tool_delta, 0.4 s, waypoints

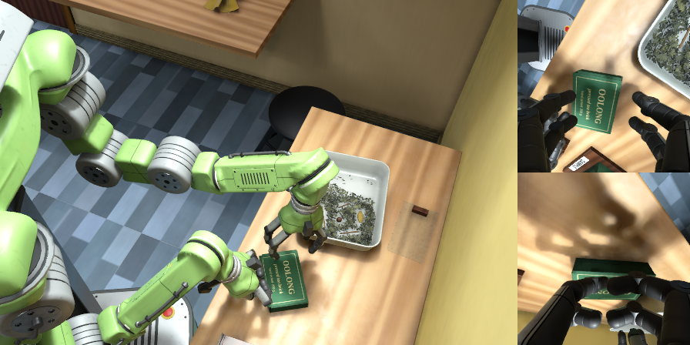R 0 1069 483, 43 89 17, -30 -3 95, 0, tips 0 0 147, 18 11 108, -18 11 108, -18 -11 108. L 72 1022 560, -12 99 -10, 96 15 26, 70, tips 19 43 146, 18 -43 146, -18 -43 147, -18 42 146. Base. Camera 1907, 0 80 60, 100 0 0

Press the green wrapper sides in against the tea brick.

R464511509504534511500i500501500m500500500r500500500 L576509482502490486499t500500501i500501500m500500500r500500500 B500500500
